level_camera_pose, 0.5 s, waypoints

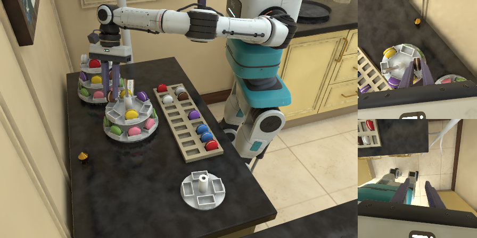R 98 458 1316, 0 100 0, -10 0 99, 50. L -238 570 820, -8 95 -31, -97 0 25, 21. Base. Camera 707, 0 64 77, 100 1 0
R525614579500600500490500599050 L440643455492595469403500525021 B500500500

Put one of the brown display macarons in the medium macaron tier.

R525615579 L440648455492595469403500525031 B499500500
